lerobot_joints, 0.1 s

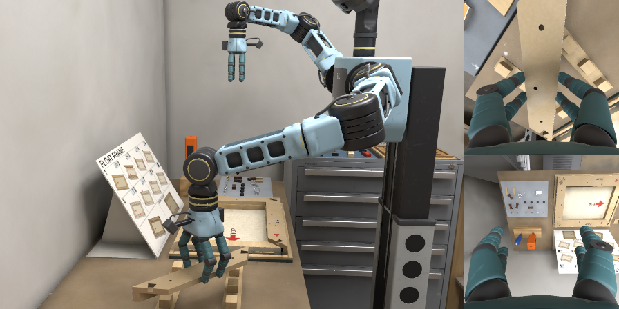R joints -27 134 49 99 -50 95 129, 431 -242 433, 0 0 -100, 0 100 0, 112, tips 19 -66 131, 19 66 131, -19 66 131, -19 -66 131. L joints 62 72 -80 79 -96 73 -40, 465 479 72, 0 0 -100, 68 -74 0, 43, tips 19 29 130, 19 -30 131, -19 -30 131, -19 29 131. Torso joints 806. Base. Camera 365 1299 503, 5 -97 -22, -100 -5 1
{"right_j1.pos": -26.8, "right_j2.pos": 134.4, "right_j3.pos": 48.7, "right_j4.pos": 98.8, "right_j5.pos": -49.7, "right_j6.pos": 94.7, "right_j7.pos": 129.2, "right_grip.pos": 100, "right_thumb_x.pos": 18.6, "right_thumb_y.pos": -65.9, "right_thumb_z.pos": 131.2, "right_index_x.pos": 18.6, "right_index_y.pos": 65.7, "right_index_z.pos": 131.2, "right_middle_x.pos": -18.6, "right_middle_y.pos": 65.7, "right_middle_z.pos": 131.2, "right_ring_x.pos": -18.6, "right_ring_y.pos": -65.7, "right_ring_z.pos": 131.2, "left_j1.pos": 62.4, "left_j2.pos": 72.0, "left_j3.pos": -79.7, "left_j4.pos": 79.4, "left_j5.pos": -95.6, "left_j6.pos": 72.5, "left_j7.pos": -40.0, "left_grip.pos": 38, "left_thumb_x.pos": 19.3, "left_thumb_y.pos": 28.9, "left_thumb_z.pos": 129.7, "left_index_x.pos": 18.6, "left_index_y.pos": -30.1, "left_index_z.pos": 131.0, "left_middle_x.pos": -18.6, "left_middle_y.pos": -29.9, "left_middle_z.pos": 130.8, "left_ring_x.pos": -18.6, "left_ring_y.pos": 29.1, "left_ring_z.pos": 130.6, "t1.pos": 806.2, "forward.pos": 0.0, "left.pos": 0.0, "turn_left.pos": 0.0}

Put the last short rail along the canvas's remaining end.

{"right_j1.pos": -26.7, "right_j2.pos": 134.4, "right_j3.pos": 48.7, "right_j4.pos": 98.6, "right_j5.pos": -49.6, "right_j6.pos": 94.9, "right_j7.pos": 129.1, "right_grip.pos": 100, "right_thumb_x.pos": 18.6, "right_thumb_y.pos": -65.8, "right_thumb_z.pos": 131.2, "right_index_x.pos": 18.6, "right_index_y.pos": 65.7, "right_index_z.pos": 131.2, "right_middle_x.pos": -18.6, "right_middle_y.pos": 65.7, "right_middle_z.pos": 131.2, "right_ring_x.pos": -18.6, "right_ring_y.pos": -65.7, "right_ring_z.pos": 131.2, "left_j1.pos": 64.9, "left_j2.pos": 72.6, "left_j3.pos": -83.3, "left_j4.pos": 86.0, "left_j5.pos": -96.5, "left_j6.pos": 72.2, "left_j7.pos": -13.1, "left_grip.pos": 25, "left_thumb_x.pos": 19.1, "left_thumb_y.pos": -2.1, "left_thumb_z.pos": 117.7, "left_index_x.pos": 18.6, "left_index_y.pos": 18.0, "left_index_z.pos": 104.0, "left_middle_x.pos": -18.6, "left_middle_y.pos": 18.0, "left_middle_z.pos": 104.7, "left_ring_x.pos": -18.6, "left_ring_y.pos": -17.0, "left_ring_z.pos": 105.6, "t1.pos": 804.6, "forward.pos": 0.1, "left.pos": 0.0, "turn_left.pos": 0.0}
